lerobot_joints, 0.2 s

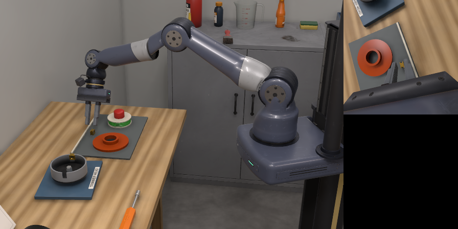R joints 34 71 35 28 78 -104, 644 -276 59, 21 41 -89, 89 -46 0, 19. Torso joints 532. Base. Camera 731 1311 864, -21 -87 -45, -97 24 -2
{"j1.pos": 34.4, "j2.pos": 71.3, "j3.pos": 35.2, "j4.pos": 27.8, "j5.pos": 78.4, "j6.pos": -104.0, "grip.pos": 18, "t1.pos": 531.8, "forward.pos": 0.0, "left.pos": 0.0, "turn_left.pos": 0.0}

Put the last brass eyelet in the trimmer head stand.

{"j1.pos": 34.4, "j2.pos": 71.7, "j3.pos": 35.7, "j4.pos": 27.9, "j5.pos": 77.5, "j6.pos": -103.9, "grip.pos": 18, "t1.pos": 531.8, "forward.pos": 0.0, "left.pos": -0.2, "turn_left.pos": 0.0}
